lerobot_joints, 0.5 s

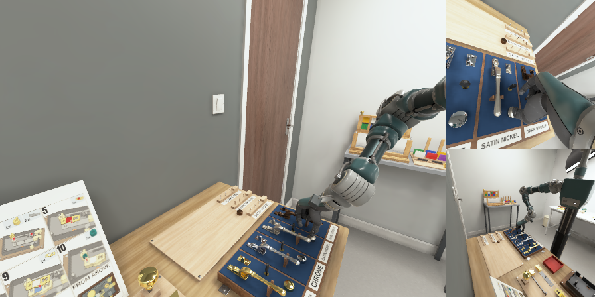R joints 34 74 -92 128 2 -75 122, 322 -296 45, 0 0 -100, 78 -62 0, 18, tips 13 23 124, 15 70 125, 6 44 74, -10 41 66, -21 39 60. Torso joints 877. Base. Camera 302 313 484, 45 -84 -30, -88 -48 1
{"j1.pos": 34.3, "j2.pos": 74.3, "j3.pos": -91.8, "j4.pos": 127.6, "j5.pos": 2.1, "j6.pos": -75.1, "j7.pos": 121.6, "grip.pos": 19, "thumb_x.pos": 13.3, "thumb_y.pos": 23.5, "thumb_z.pos": 124.0, "index_x.pos": 15.1, "index_y.pos": 70.0, "index_z.pos": 125.0, "middle_x.pos": 6.4, "middle_y.pos": 43.7, "middle_z.pos": 74.0, "ring_x.pos": -9.6, "ring_y.pos": 40.5, "ring_z.pos": 65.9, "little_x.pos": -21.2, "little_y.pos": 38.7, "little_z.pos": 59.5, "t1.pos": 876.6, "forward.pos": 0.0, "left.pos": 0.0, "turn_left.pos": 0.0}

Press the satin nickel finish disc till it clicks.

{"j1.pos": 33.0, "j2.pos": 72.8, "j3.pos": -92.5, "j4.pos": 125.1, "j5.pos": 0.4, "j6.pos": -74.4, "j7.pos": 122.9, "grip.pos": 20, "thumb_x.pos": 16.7, "thumb_y.pos": 22.8, "thumb_z.pos": 124.4, "index_x.pos": 14.9, "index_y.pos": 69.9, "index_z.pos": 124.9, "middle_x.pos": 6.4, "middle_y.pos": 43.8, "middle_z.pos": 74.2, "ring_x.pos": -9.7, "ring_y.pos": 40.6, "ring_z.pos": 65.9, "little_x.pos": -21.0, "little_y.pos": 38.6, "little_z.pos": 59.5, "t1.pos": 875.1, "forward.pos": 0.0, "left.pos": 0.0, "turn_left.pos": 0.0}
